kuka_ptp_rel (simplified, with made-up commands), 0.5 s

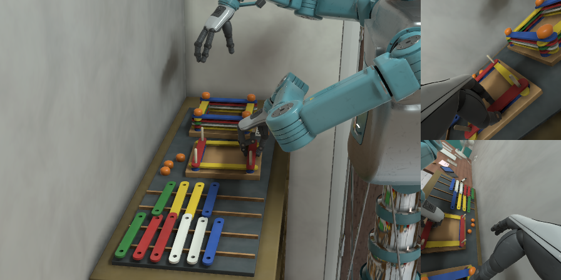R joints 81 50 -59 96 88 -74 -7, 524 -211 282, 1 0 -100, 64 77 0, 96, tips 15 -12 123, 21 106 124, 4 106 125. L joints 63 5 -92 100 22 -94 94, 409 -53 49, 0 0 -100, -100 -2 0, 9, tips 15 -30 124, 15 -62 125, 7 -45 63. Torso joints 388. Base. Camera 317 1619 834, 11 -91 -41, -99 -12 -1

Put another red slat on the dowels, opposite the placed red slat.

L: PTP_REL {A1 0.10, A2 -0.22, A3 -0.18, A4 -0.07, A5 -0.14, A6 -0.43, A7 -0.04}
L: GRIP(14.3)
L: SET_thumb({thumb_x -0.8, thumb_y 11.7, thumb_z 2.3})
L: SET_index({index_x -1.2, index_y -11.3, index_z 2.4})
